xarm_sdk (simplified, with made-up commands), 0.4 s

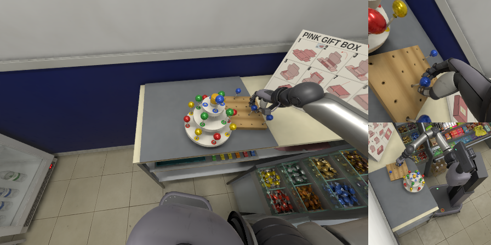R 521 -227 90, 7 -2 -100, 93 37 5, 21, tips 12 21 104, 20 54 106, 5 55 106, -8 34 55. Base. Head 9 56. Camera 120 9 511, 55 9 -83, 16 -99 0
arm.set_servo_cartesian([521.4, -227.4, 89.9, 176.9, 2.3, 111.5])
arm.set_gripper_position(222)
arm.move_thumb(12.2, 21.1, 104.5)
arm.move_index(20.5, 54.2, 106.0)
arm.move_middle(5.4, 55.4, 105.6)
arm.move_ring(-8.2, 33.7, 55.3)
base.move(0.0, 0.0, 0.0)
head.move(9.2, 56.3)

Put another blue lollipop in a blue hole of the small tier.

arm.set_servo_cartesian([508.4, -208.1, 147.7, 177.4, 1.6, 115.0])
arm.set_gripper_position(48)
arm.move_thumb(13.2, 33.1, 101.5)
arm.move_index(19.3, 50.5, 103.9)
arm.move_middle(5.5, 49.0, 103.8)
arm.move_ring(-8.2, 33.8, 51.8)
base.move(0.0, -0.1, 0.0)
